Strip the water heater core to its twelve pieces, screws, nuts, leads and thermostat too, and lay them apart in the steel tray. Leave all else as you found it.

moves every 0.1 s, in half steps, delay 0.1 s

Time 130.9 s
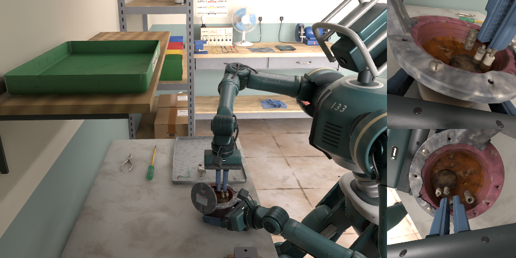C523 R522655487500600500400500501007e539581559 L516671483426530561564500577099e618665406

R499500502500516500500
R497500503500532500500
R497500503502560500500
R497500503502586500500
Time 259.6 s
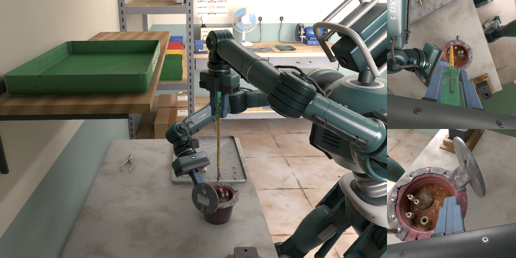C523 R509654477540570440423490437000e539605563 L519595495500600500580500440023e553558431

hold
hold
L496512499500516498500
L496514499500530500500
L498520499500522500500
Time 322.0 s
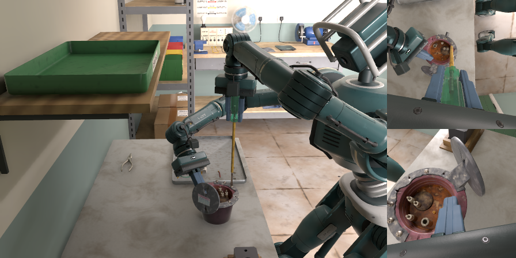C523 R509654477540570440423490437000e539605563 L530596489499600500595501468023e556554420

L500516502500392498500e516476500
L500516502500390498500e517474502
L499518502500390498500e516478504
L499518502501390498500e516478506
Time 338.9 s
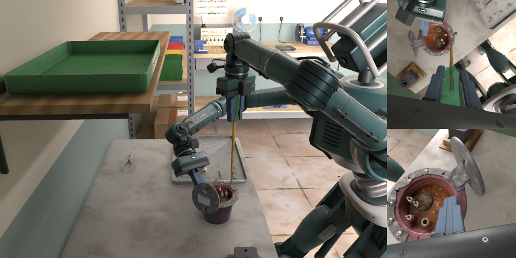C523 R509654477540570440423490437000e539605563 L530595489499600500581501559023e560550421

L498496500500524498500
L498498500500514500500
hold
hold
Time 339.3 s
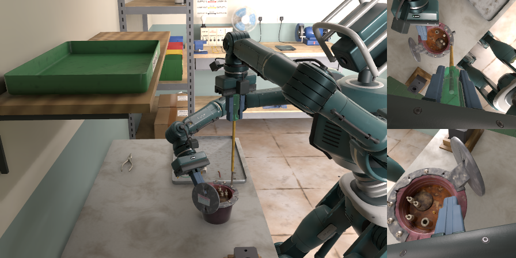C523 R509654477540570440423490437000e539605563 L530595489500600500589500546023e559551421

L498502500
L498504500
L498504500
L498504500
L498508500e502496500
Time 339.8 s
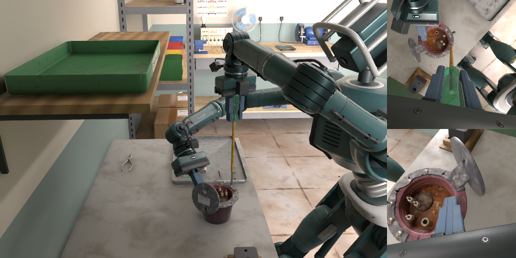C523 R509654477540570440423490437000e539605563 L530595489500600500589500546023e558551421

L498512499500498500500
L498512500500488500500
L498512500500476500500
L498512500500470500500
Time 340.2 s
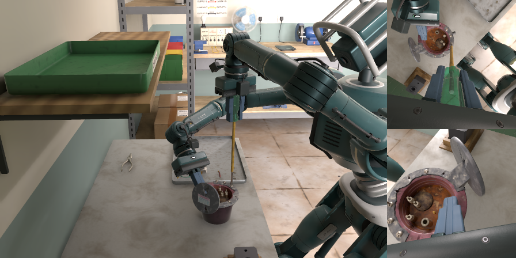C523 R509654477540570440423490437000e539605563 L530595489499600500585500552023e559550421

L498512500500472500500
L498512499500482498500
hold
hold
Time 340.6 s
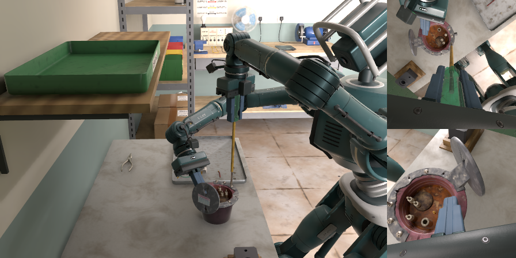C523 R509654477540570440423490437000e539605563 L530595489499600501576500565023e560549421

hold
L498504499500516500500
L498498499500530500500
L498496499500530498500
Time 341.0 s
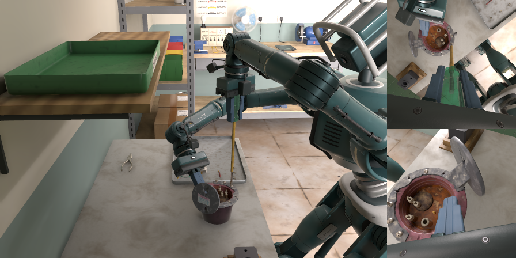C523 R509654477540570440423490437000e539605563 L530595489499600501581500559023e560549420

L500496500500524500500
L500498500500514500500
hold
hold
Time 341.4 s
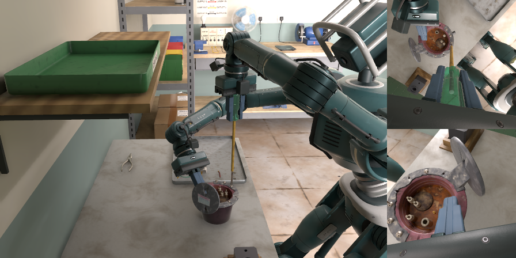C523 R509654477540570440423490437000e539605563 L530595489500600500589500546023e559551420

hold
L498502500
hold
L498504500
L498506500
L498510499
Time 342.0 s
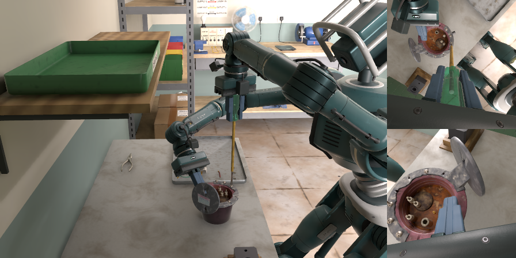C523 R509654477540570440423490437000e539605563 L530595489500600501589500546023e559551420

L498512499500498500500
L498512500500488500500
L498512500500476500500
L498512500500470500500
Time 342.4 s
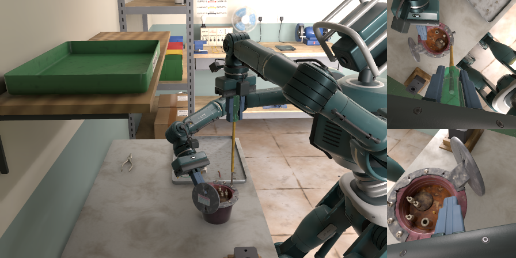C523 R509654477540570440423490437000e539605563 L530595489500600501587500550023e559551420

L498512500500472498500
L496512501500482498500
hold
L498512499
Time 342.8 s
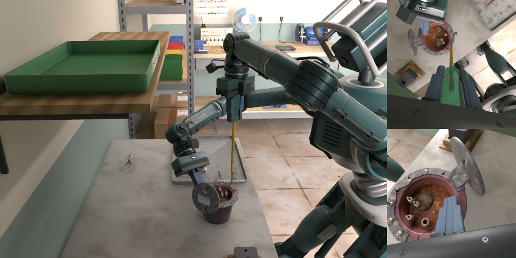C523 R509654477540570440423490437000e539605563 L530595489499600501576500565023e559550421

hold
L498510499500502500500
L498504499500516500500
L498498499500528500500e500500502
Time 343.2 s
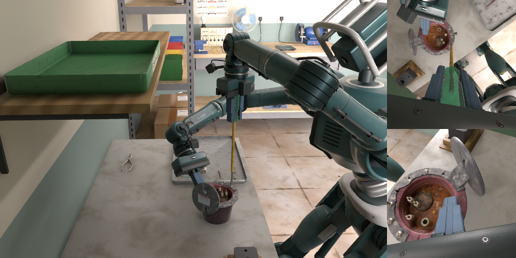C523 R509654477540570440423490437000e539605563 L530595489499600501576500565023e559550420

L498496499500530500500
L498496500500524500500
L498498500500514500500
hold
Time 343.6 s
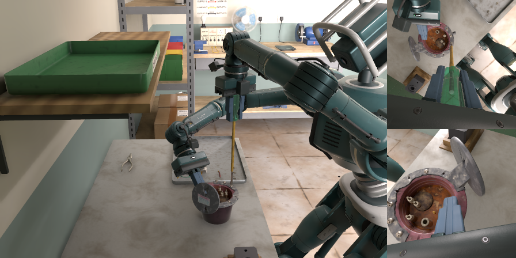C523 R509654477540570440423490437000e539605563 L529595489499600501588500548023e559550420

hold
L500502498
hold
L500504498
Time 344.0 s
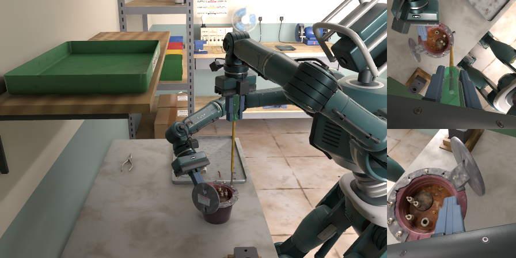C523 R509654477540570440423490437000e539605563 L530595489499600501589500546023e559550420

L500506500
L498508500
L498512500500498500500
L498512500500488500500
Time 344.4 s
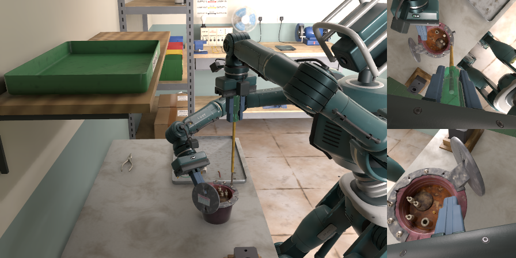C523 R509654477540570440423490437000e539605563 L530595489499600501588500547023e559551420

L496512501500476500500
L496512501500470498500
L498512500500472498500
L498512500500482500500
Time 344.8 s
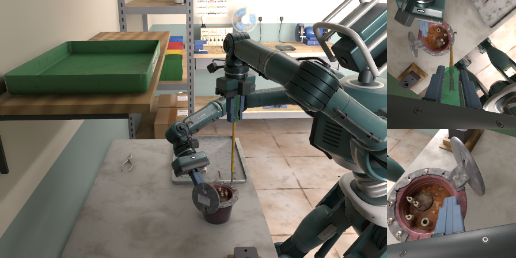C523 R509654477540570440423490437000e539605563 L530595489499600501579500561023e559550420

hold
hold
L496504499500514498500
L496498499500530498500
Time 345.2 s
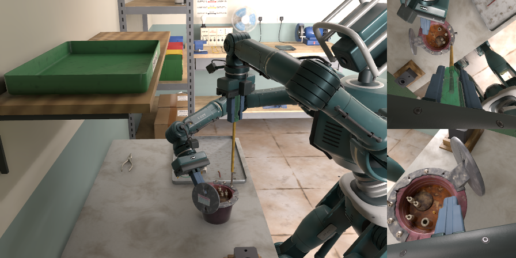C523 R509654477540570440423490437000e539605563 L530595489499600501577500564023e560549420

L498496499500538500500
L498496499500538500500
L498498500500524500500
L498500500
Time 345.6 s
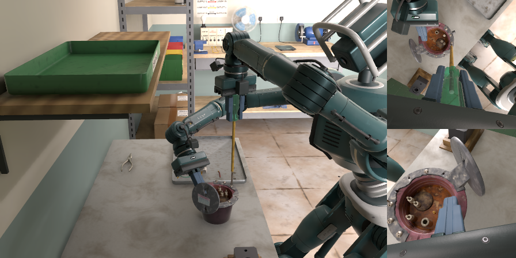C523 R509654477540570440423490437000e539605563 L529595489500600500591500541023e559551420

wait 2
L498502500
hold
L498504500
L498506500
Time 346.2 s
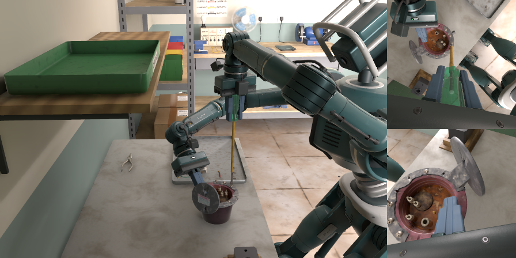C523 R509654477540570440423490437000e539605563 L529595489500600500592500540023e558552420

L498508500
L498510500500498500500
L498512500500488500500
L498512500500476500500
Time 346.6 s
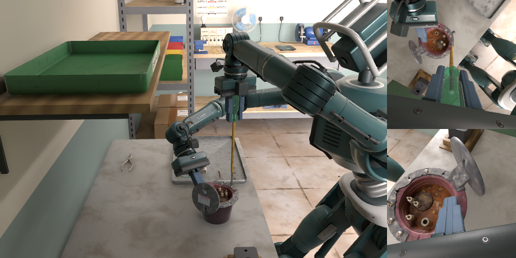C523 R509654477540570440423490437000e539605563 L529595489500600500591500542023e558552420

L498512500500472500500
L498512500500472500500e506492500
L498512500500482498500e504494501
hold
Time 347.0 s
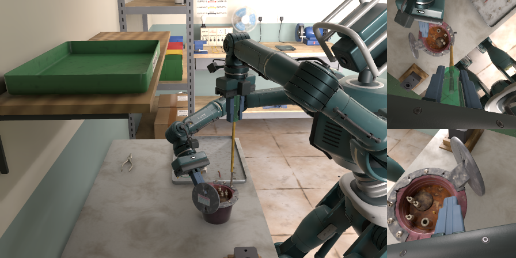C523 R509654477540570440423490437000e539605563 L530595489499600501581500559023e559550420

hold
L498504499500514500500
L498498499500528500500
L498496499500522500500
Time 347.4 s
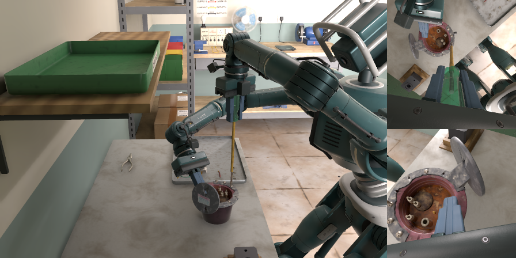C523 R509654477540570440423490437000e539605563 L529595489499600500586500551023e559550420

L500496498500510500500
L500498500500504500500
hold
L498500500
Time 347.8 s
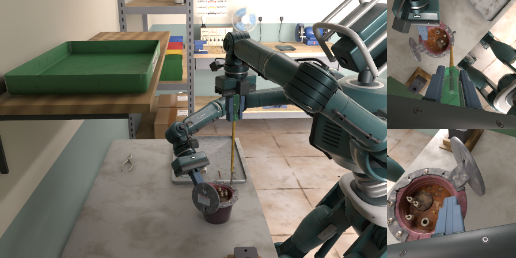C523 R509654477540570440423490437000e539605563 L530595489499600500589501546023e559550420

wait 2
L498502500
hold
L500504500
L500506500
L498508500
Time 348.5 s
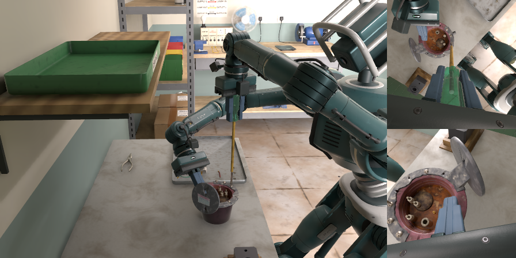C523 R509654477540570440423490437000e539605563 L530595489499600500589501546023e559551420

L498512500500498498500
L498512500500488498500
L498512500500476500500
L498512500500470498500
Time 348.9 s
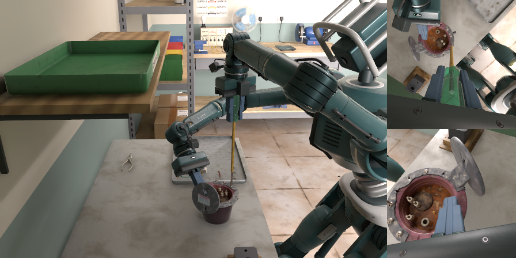C523 R509654477540570440423490437000e539605563 L530595489499600500585501552023e559551420

L498512500500472498500
L498512500500482498500
hold
hold
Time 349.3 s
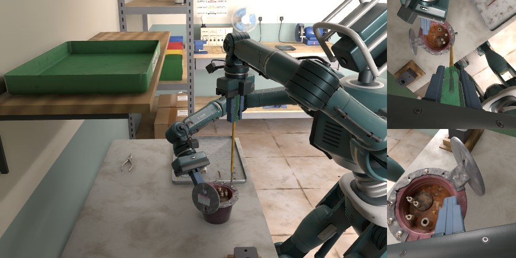C523 R509654477540570440423490437000e539605563 L530595489499600500576500565023e560549421

L498504499500516500500
L498498499500528500500
L498496499500522498500
L500496498500512500500
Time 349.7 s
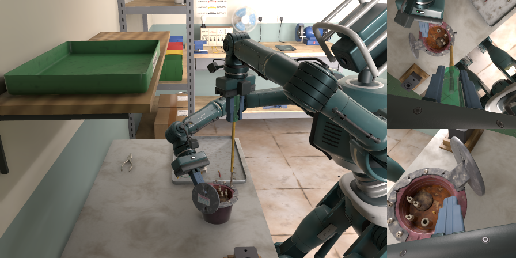C523 R509654477540570440423490437000e539605563 L529595489499600500583500555023e559550420

hold
hold
L498500500
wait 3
L499502502
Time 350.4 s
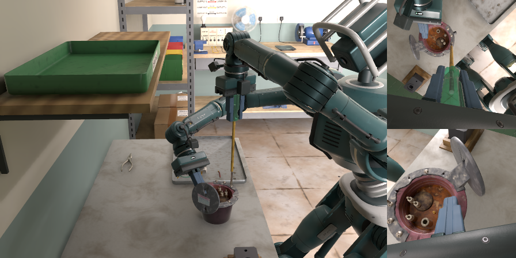C523 R509654477540570440423490437000e539605563 L530595489499600500585501552023e559550420

L499504502
L498506500
L500508498
L500512498500498498500
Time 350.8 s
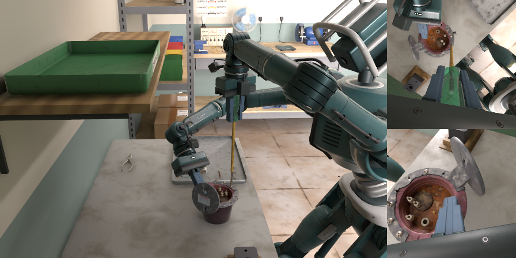C523 R509654477540570440423490437000e539605563 L530595489499600501585501552023e559551420

L498512500500488498500
L498512500500476498500
L498512500500470498500
L498512500500472498500e507490502
